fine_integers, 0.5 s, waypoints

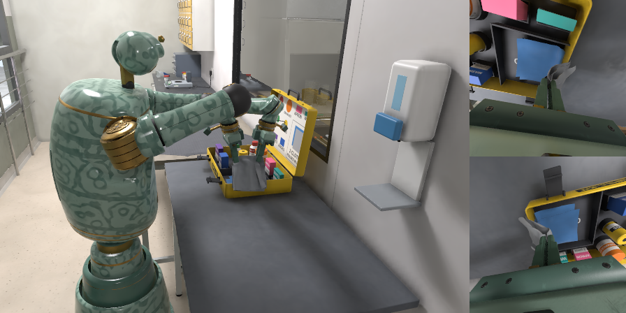R 462 81 153, 20 0 -98, 0 100 0, 3. L 556 80 150, -20 0 -98, 0 -100 0, 5. Base. Camera 129 -1090 663, 25 89 -38, 97 -26 3
46241,8143,15298,-48,29424,18,329,55611,8038,14971,-31217,-20,3077,474,0,0,0

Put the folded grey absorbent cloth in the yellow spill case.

46198,14343,9616,-45,29403,44,0,55548,14293,9297,-31213,-35,3076,664,-8,26,3
